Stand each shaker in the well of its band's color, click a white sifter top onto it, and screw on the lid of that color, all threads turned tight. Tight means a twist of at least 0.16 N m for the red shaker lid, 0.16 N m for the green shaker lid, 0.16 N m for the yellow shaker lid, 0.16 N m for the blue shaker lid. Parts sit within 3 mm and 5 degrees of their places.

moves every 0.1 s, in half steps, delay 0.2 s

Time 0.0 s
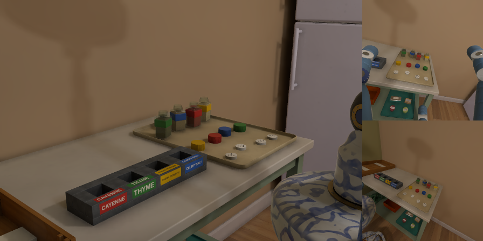C517 R628530474427507568567526570142t500418647i571541647m429541647e619478395

hold
R500494500t500506500i495497500m505497500
R500488500t500512500i490494500m510494500
R500488500t500511500i490494500m510494500
Rt500509499i491495499m509495499
Rt500506500i491495500m509495500
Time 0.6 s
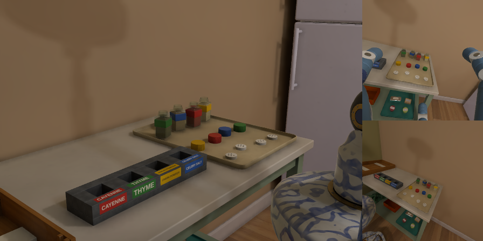C517 R628529474427507568567526570135t500425647i565538647m435538647e618477395

Rt500505500i490495500m510495500
Rt500506500i490494500m510494500
R499500503t500507500i490494500m510494500
R496502508496498495500t500508500i490494500m510494500
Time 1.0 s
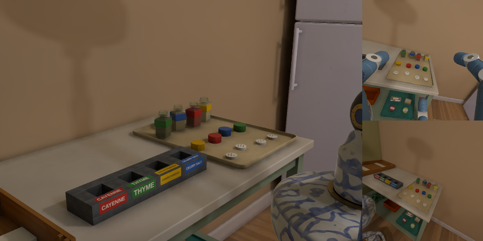C517 R628528474427507568567526570107t500436647i552530647m448530647e618477395

R493508517489494487500t500508500i490494500m510494500e493492517
R488516529481490479500t500508500i490494500m510494500e492488526
R486524542473486469500t500508500i490494500m510494500e486482540
R483530556467482458500t500508500i489494500m511494500e480478555
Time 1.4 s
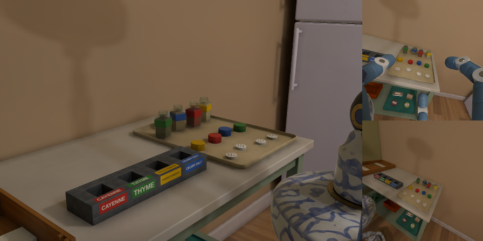C517 R627529476426513566567525570085t500444647i541524647m459524647e617476397

R481534569464480449500t500511500i490494500m510494500e473476566
R478536581466480442500t500512500i495497500m505497500e467476572
R474536595471478436500t500512500i497498500m503498500e461480580
R465534610477476430500t500507500i497498499m503498499e456484584
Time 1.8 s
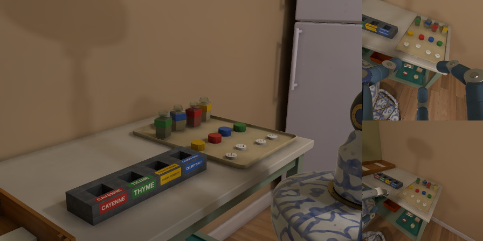C517 R624537487427549548564523573059t500455647i529517647m471517647e613472409

R450532624485474429500t500511497i484491494m516491494e451490583
R432528632495472432500t500503500i499500500m501500500
R406526638505468439500t500507498i494497498m506497498
R380524636515466449500t500500501i507504502m493504502e448508574
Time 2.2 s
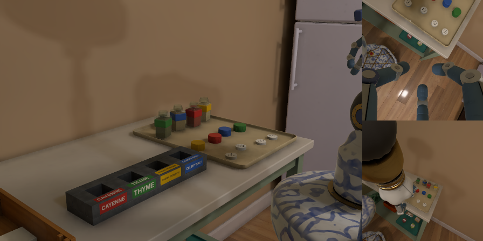C517 R615547513460589521555504584033t500470645i519511644m481511644e604468428

R357526622519466460500e452512566
R345526605522466472500i506503502m494503502e454516559
R340526584524466482500e457518550
R345524561522470489500e463516542
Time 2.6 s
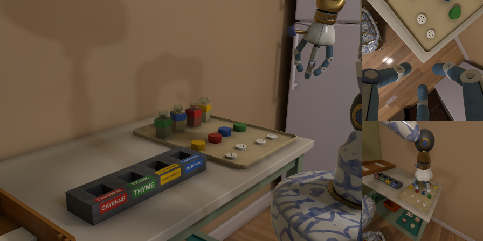C517 R589554541489597522529482594040t500471646i524514646m476514646e592470446

R364520542518474496500e471514533
R391516527513480502500e478512524
R425510514509486503500e486508515
R462504506e496504506
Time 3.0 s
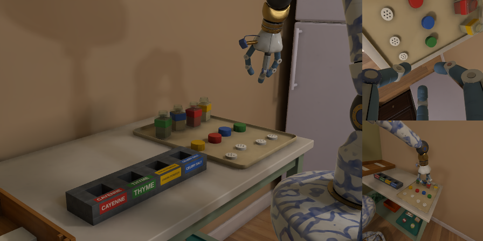C517 R561558553491594532508469595043t500471646i525515647m475515647e583474457

R490500501503498501500
hold
hold
hold
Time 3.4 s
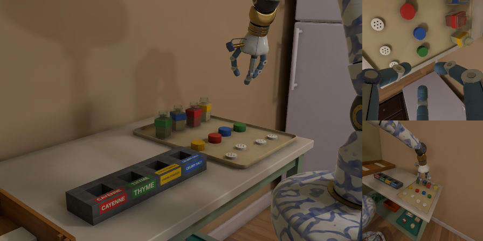C517 R551560555488593535502465594043t500471646i525515647m475515647e581475459

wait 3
B501498502
B506490512
B514478527
B521467541
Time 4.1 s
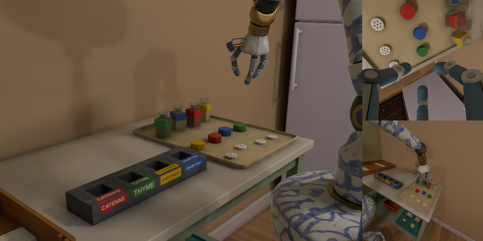C517 R551560555488593535502465594043t500471646i525515647m475515647e582475459

B527458551
B531453558
B532452560
B530455557
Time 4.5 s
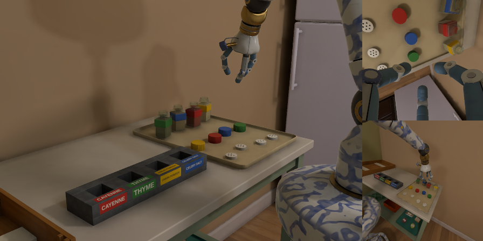C517 R542560562484593534491465593043t500471646i525515647m475515647e584475470

R499498498 B526460550
B520469538
B513480524
B505492510
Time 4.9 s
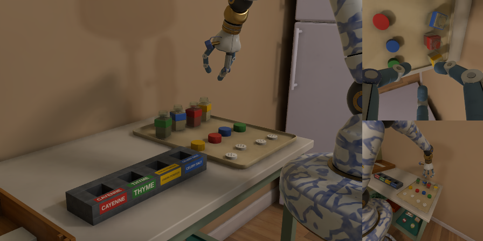C517 R530560570479593530477465591043t500471646i525515647m475515647e585475488

hold
hold
hold
hold
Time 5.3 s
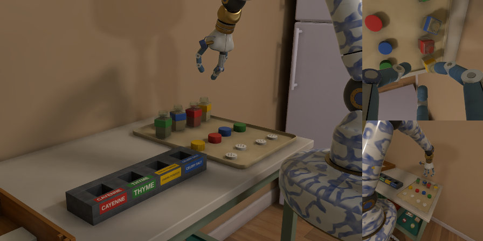C517 R524560573477593529472465589043t500471646i525515647m475515647e585475492

hold
R498502501
R491516511497500499500
R480534523494500494500
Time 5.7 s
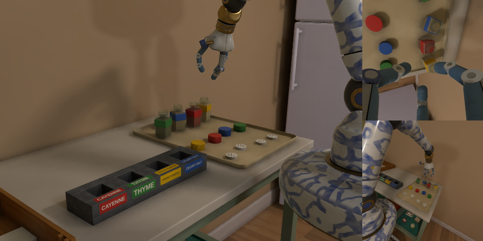C517 R524560573477593529472465589043t500471646i525515647m475515647e585475492

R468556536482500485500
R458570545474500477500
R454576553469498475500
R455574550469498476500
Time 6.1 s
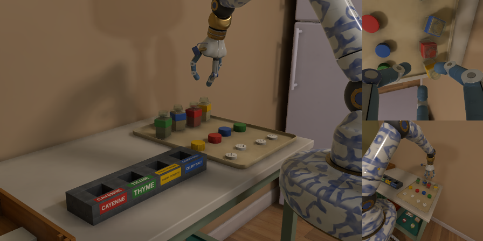C517 R519569578485597520470476592043t500471646i525515647m475515647e577481500

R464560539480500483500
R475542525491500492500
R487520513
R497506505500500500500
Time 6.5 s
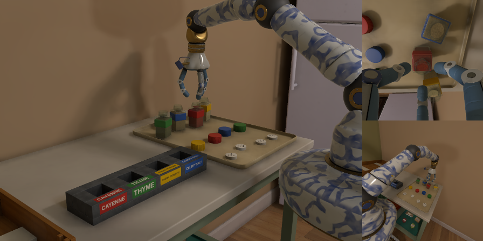C517 R511584587500600500467500594043t500471646i525515647m475515647e561508521

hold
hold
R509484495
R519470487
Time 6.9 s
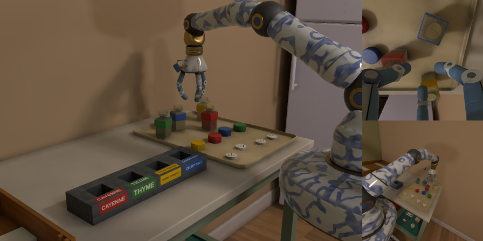C517 R511585588500600500467500594043t500471646i525515647m475515647e559513524

R539468477
R556478467
R556496465
R543512471
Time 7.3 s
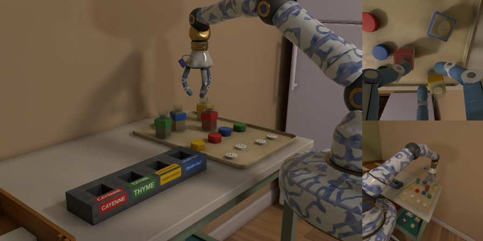C517 R515581586500600500467500594043t500471646i525515647m475515647e562505520

R523524486
R509528495500500500500
R502520499
R500506500
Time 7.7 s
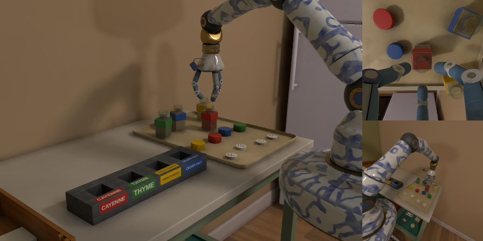C517 R524583580500600500467500594043t500471646i525515647m475515647e568495515

hold
hold
R499510498
R499520498499500498500
R497526499
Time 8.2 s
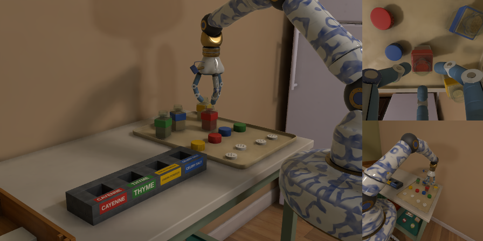C517 R524585580500600500467499594043t500471646i525515647m475515647e568496515

R498528501t500502500i497499500m503499500
R500522500t500504500i495497500m505498500
R500514500t500504500m505497500
Rt500504500i495497500m504497500
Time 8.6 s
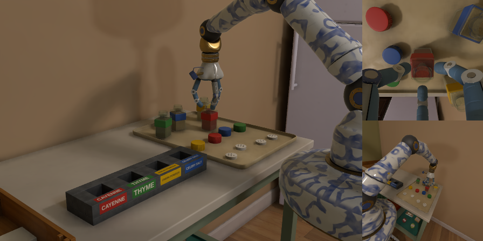C517 R524590579501600500467500594042t500471646i525514647m475514647e566498516

R502504499t500504500i496498500m500499500
Rt500504500i496498500
Rt500501500i499499500m503498499
Rt500503499i495497498m508495497
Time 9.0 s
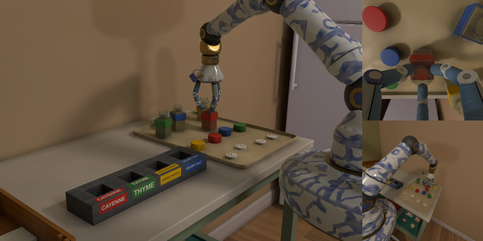C517 R524592579500600500467500594032t500476646i519511647m478513647e566498516

Rt500506497i491494495m512493495
R500498500t500508496i489493494m513492494
R500490500t500507497i489494495
R500476500m512493495
R502468499t500508497i490495496
R502476499
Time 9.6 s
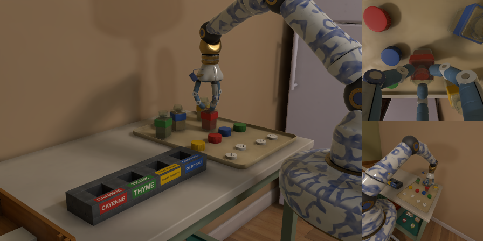C517 R524591579500600500467500594029t500477646i518510646m480512647e566498516

R500490500
hold
hold
hold
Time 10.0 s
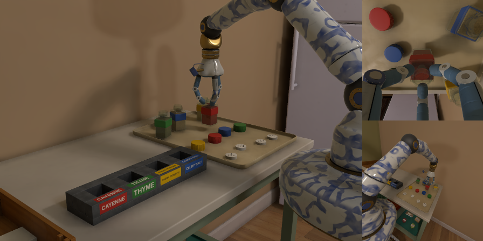C517 R524587579500600500467500594029t500477646i519510646m480512647e567496515

hold
R493484484500498500500
R482470464500494500500
R469464438500488500500
R461470418500480500500
R456474409500476500500
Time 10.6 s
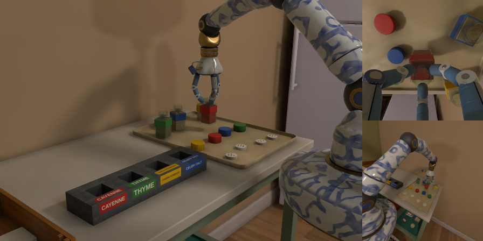C517 R522584576500600500465500594029t500477646i519510646m480512647e567494513

R454478405500474500500
R453480406499472498500
R452482404497470499500
R452484404498468501500
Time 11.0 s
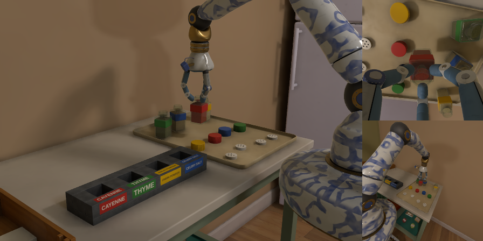C517 R513578557500600501449499586029t500477646i519510646m480512647e567487502

R453486406498468501500
R453486406498468501500
R452488404500466500500
R454488404500464500500
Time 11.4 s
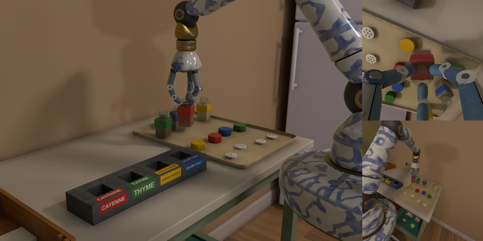C517 R502575536500600501430500572029t500477646i519510646m480512647e566484494

R454488404498464501500
R453490406498466501500
R452490404500466500500
R454492404500464500500
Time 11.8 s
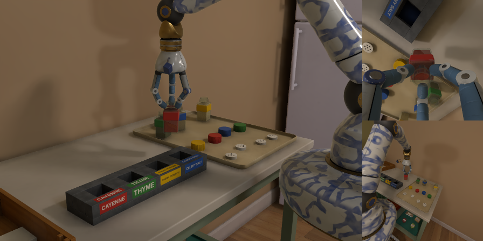C517 R492573515500600500414500551029t500477646i519510646m480512647e564483487

R454492405500464500500
R453492406498466501500i489496495m511492495
R452494404498466501500
R452496404500466500500
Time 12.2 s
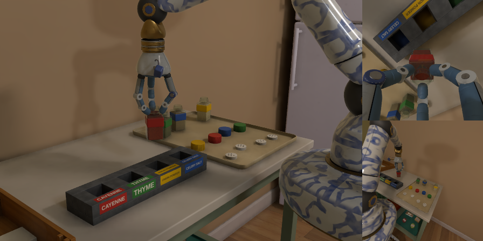C517 R481571494500600501403500526029t500477646i519510646m480512647e559485481

R454496404500468500500
R454498404500470500500
R454500404500470500500
R454504404498472501500
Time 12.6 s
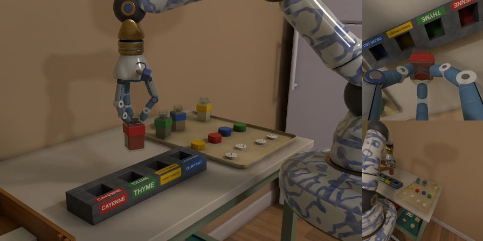C517 R472570476500600500400500504029t500477646i518511646m479511647e550491475

R454506405498474501500
R457512413501478502500i491495496m512494495
R462520422501480502500
R476528451
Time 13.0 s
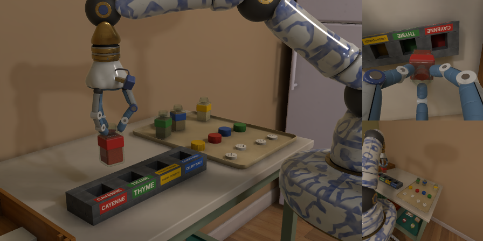C517 R461571455501600500402501482029t500477646i518511646m479511647e540502466

R489530480498494501500
R497518497
R500504500
R500500500501500502500
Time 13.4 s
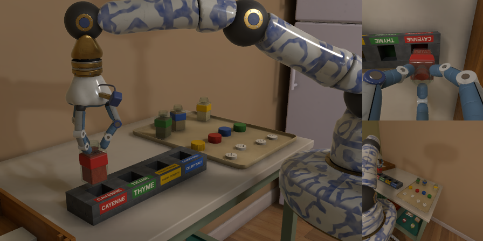C517 R454577441501600500405501470029t500477646i518510646m479512647e534513459

hold
hold
R508490504
R513486506500498500500
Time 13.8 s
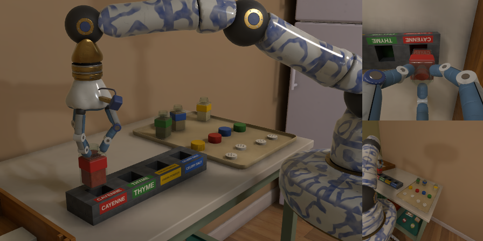C517 R454578441500600500405500469029t500477646i518510646m479512647e534512460

R513498506500496500500
R508514504500494500500
R504514501
R502504499500498500500
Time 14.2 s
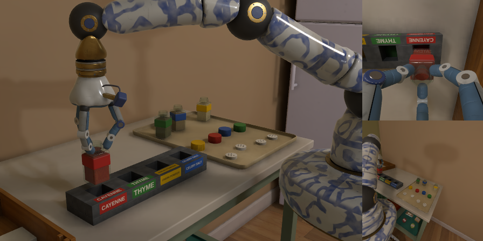C517 R456577442500600500405500468029t500477646i518510646m479512647e536509461

hold
hold
R500504500
R500508500
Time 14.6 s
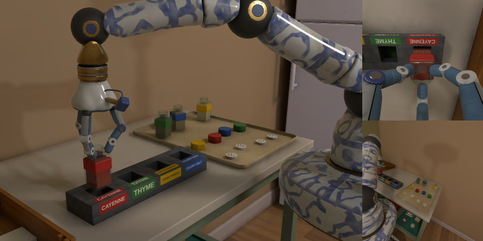C517 R456579442500600500406500466029t500477646i518510646m479512647e536509461

R500510500
R501512502
R501516502
R500516500
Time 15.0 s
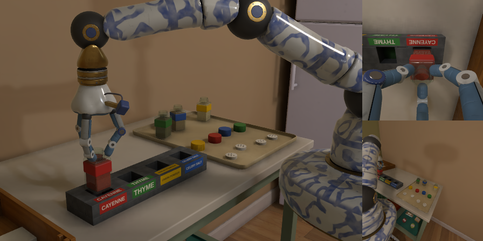C517 R456581442500600500406500466029t500477646i518510646m479512647e536509461

R500508500
hold
hold
R500512500
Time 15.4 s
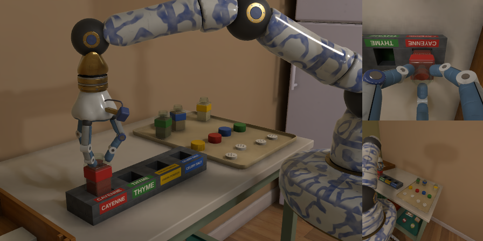C517 R456584442500600500406500466029t500477646i518510646m479512647e535510461

R500526500t500506498i493496497m509495496
R500524500t500502499i498498499m503498499
R500514500t500499500i501500500m499500500
R502506499t500499500i501501500m499501500
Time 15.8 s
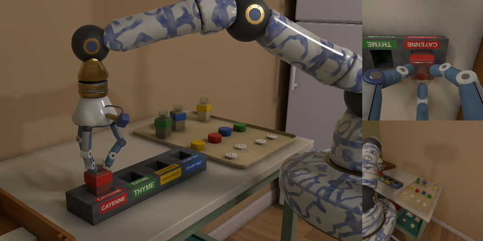C517 R456588442500600500406500466030t500477646i518510646m479512647e535510461

Rt500498500i501501500m499501500
R501500502t500498500i502502500m498501500
Rt500494500i506504500m495503500
Rt500494500i508505500
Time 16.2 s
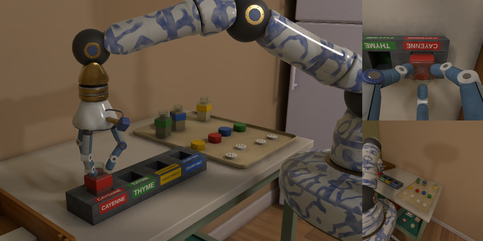C517 R457589442500600500406500466034t500475646i520511646m477513647e535511462

Rt500495500i508505500
Rt500501500i505503500m500500499
R500486500t500502500i500500501
R501466502500504500500i497498501
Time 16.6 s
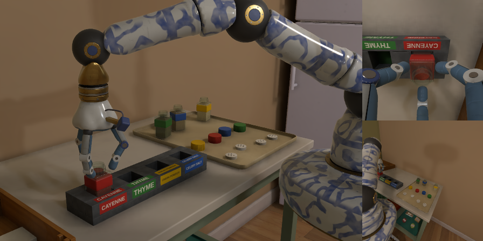C517 R456589442500600500406500466047t500469646i527516646m473515647e535511462

R506458519499508503500i497498500
R512462544498512507500
R517470572498518520500
R521478590495524531500
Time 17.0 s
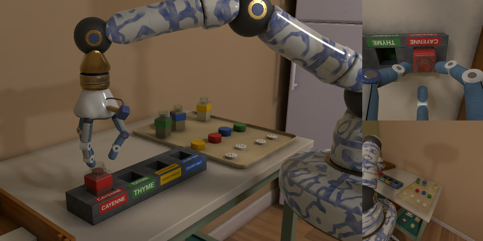C517 R457582445498600500405498470044t500471646i526515647m474515646e536508462

R528482600496528539500
R529488602495530542500
R528492600495532537500
R527494601497534528500
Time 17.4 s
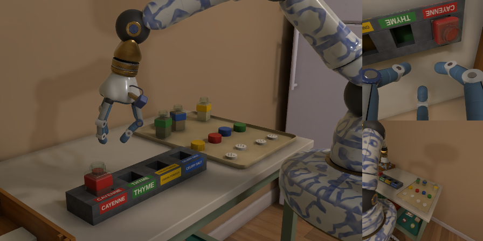C517 R461578465474596500404474489043t500471646i526515646m474515646e551490472

R527496601495534516500
R525496601494536506500
R523496602494536502500
R523498602494536502500
